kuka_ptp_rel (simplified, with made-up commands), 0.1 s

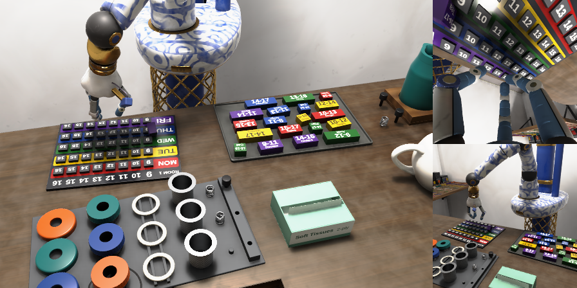R joints -30 50 -55 109 33 47 31, 460 -142 80, -14 -24 -96, 35 -92 18, 27, tips 0 -45 147, 8 5 147, -9 5 147. Torso joints 495. Base. Camera 1272 171 706, -75 -2 -66, -4 100 1

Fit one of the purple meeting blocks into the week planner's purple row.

PTP_REL {A1 -0.80, A2 3.50, A3 -1.58, A4 -3.92, A5 0.67, A6 6.73, A7 10.33}
GRIP(27.0)
